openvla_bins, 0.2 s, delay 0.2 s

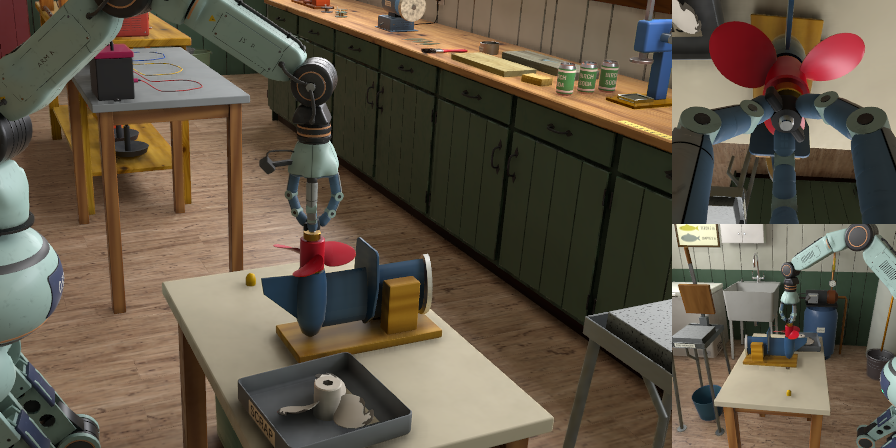R -41 -7 1500, -2 93 36, 4 -36 93, 19, tips 0 -16 147, 16 9 147, -15 9 146. Base. Camera 796, 3 -93 -36

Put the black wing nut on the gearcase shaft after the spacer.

128 128 128 127 178 148 7 128 130 127 126 126 126 130 126 126 128 128 128
